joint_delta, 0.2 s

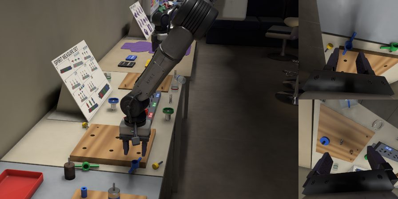R joints 0 70 -36 124 52 -74 10, 297 -379 187, 0 0 -100, -58 81 0, 94. L joints 33 80 -91 93 78 -32 -72, 259 547 84, 0 -7 -100, 100 2 0, 48. Torso joints 605. Base. Camera 57 1659 701, 13 -92 -36, -99 -15 2

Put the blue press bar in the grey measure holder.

R500501500500501501500500 L487472497464506517492500 B500500500
